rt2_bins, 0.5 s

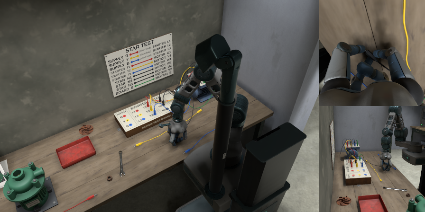R 378 84 778, -2 6 -100, 48 -87 -7, 0, tips 0 -38 158, 18 0 158, 0 -24 98, -9 0 153. Base. Camera -532 624 2006, 67 -32 -67, -49 -87 -7

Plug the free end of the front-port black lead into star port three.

0 128 128 152 128 131 128 255 128 128 128 125 128 127 128 128 128 128 128 128 128 128 128
